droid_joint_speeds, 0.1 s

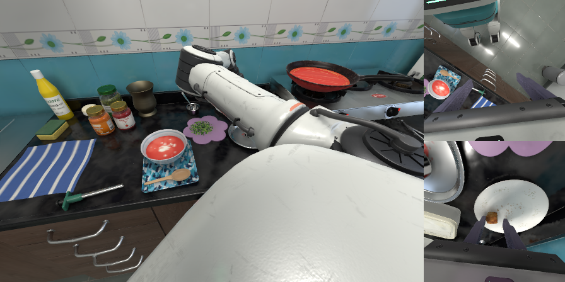R joints 94 16 107 60 58 52 -140, 413 -743 31, -12 -48 -87, 97 -26 0, 50. L joints 136 26 -97 93 -48 101 -111, 372 89 321, 0 0 -100, 0 100 0, 128. Torso joints 331. Camera 118 -68 456, 42 -60 -68, -82 -57 0

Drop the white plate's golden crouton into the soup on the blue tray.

[-0.01, 0.01, 0.00, -0.02, 0.00, 0.00, 0.01, 0.61, 0.00, 0.00, 0.00, 0.00, 0.00, 0.00, 0.00, 0.00, 0.000]
